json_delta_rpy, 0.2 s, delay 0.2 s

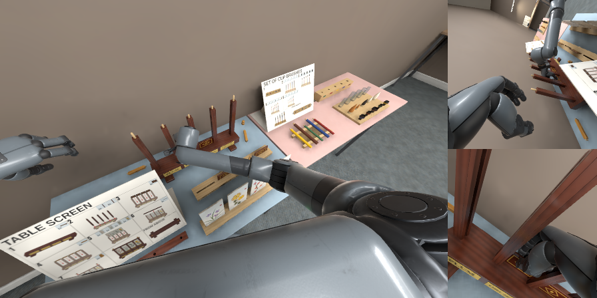R 578 96 118, 2 3 -100, 95 32 3, 0, tips 16 39 123, 24 54 125, 6 55 124, -14 42 57. L 398 353 399, 56 10 -82, -49 84 -23, 44, tips 16 -16 123, 26 -77 125, 6 -77 125, -13 -41 67. Base. Head -12 55. Camera 121 -15 721, 56 -12 -82, -21 -98 0

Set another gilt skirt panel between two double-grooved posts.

{"right": {"position": {"x": -0.1, "y": -0.7, "z": -2.7}, "thumb": {"thumb_x": -2.9, "thumb_y": -15.1, "thumb_z": 5.0}, "index": {"index_x": 1.0, "index_y": 10.0, "index_z": 4.0}, "middle": {"middle_x": 0.0, "middle_y": 7.0, "middle_z": 3.0}}, "left": {"grip": 0.47}}
